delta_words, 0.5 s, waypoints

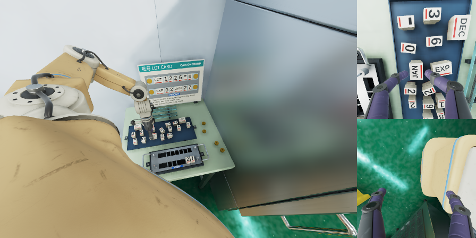R 211 927 -297, 0 100 0, -73 0 68, 126, tips 0 -74 146, 0 74 147. L -162 619 395, 0 100 0, -21 0 98, 35, tips 0 26 146, 0 -25 147. Base. Head 43 50. Camera 1524, 0 77 64, 100 0 0

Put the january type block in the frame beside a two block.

R right 0 tipaway 0t500500500i500500500 L right 1 down 9 close 1i500500500 B500500500
